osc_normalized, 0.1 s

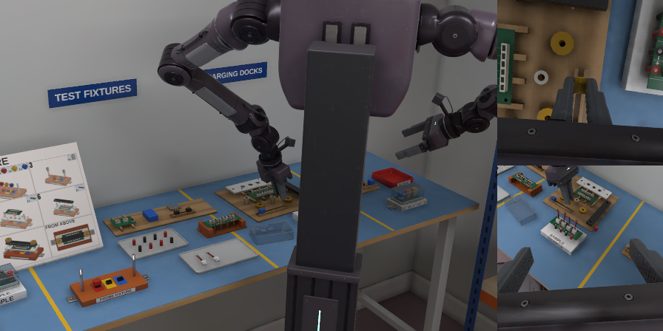R 348 -154 280, 21 83 -52, 97 -10 22, 110. L 394 195 58, 26 -22 -94, -65 -76 0, 13. Base. Camera -1461 -111 922, 90 20 -38, 23 -97 2

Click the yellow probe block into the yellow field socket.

[0.000, 0.000, 0.000, 0.000, 0.000, 0.000, -1.00, -0.051, 0.042, 0.092, 0.000, -0.001, 0.166, 0.88, 0.000, 0.000, 0.000]
